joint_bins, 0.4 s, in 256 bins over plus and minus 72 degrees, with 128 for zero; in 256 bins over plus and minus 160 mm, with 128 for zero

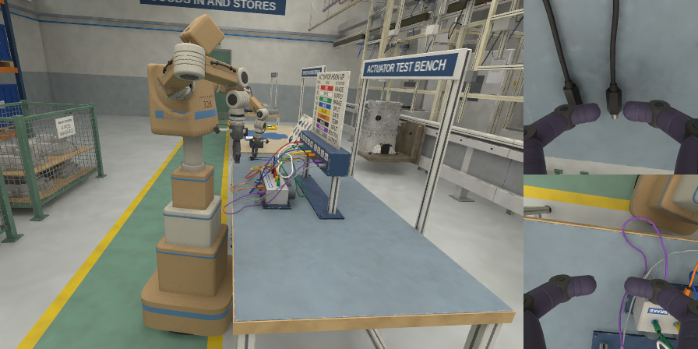R joints 121 59 -121 128 -77 9 49, 299 -358 239, 0 0 -100, -30 96 0, 24, tips 0 -21 130, 0 20 131. L joints 79 67 -124 83 -54 2 -144, 251 535 25, -16 3 -99, 31 -95 -8, 19, tips 0 19 129, 0 -17 129. Torso joints 595. Base. Camera 500 -1414 550, -9 94 -32, 99 11 5

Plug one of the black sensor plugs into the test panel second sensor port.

128 128 128 128 128 128 128 49 128 128 128 128 128 128 120 121 128 121 133 127 131 40 128 128 129 128 126 130 128 128 128 128
